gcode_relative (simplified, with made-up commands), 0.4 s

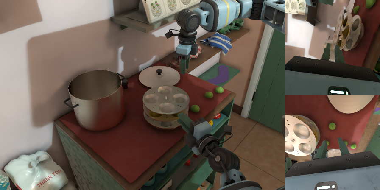R 433 -385 169, 0 0 -100, -13 -99 0, 36. L 391 -115 130, 72 -69 -1, 0 1 -100, 16. Base. Camera 305 495 699, 28 -75 -60, -95 -32 -4

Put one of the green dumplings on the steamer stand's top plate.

T1 G91 G1 X6.5 Y-2.6 Z-27.8 A0.0 B0.0 C0.0 S47.4
T2 G91 G1 X4.2 Y13.2 Z11.1 A0.0 B0.0 C6.6 S15.6
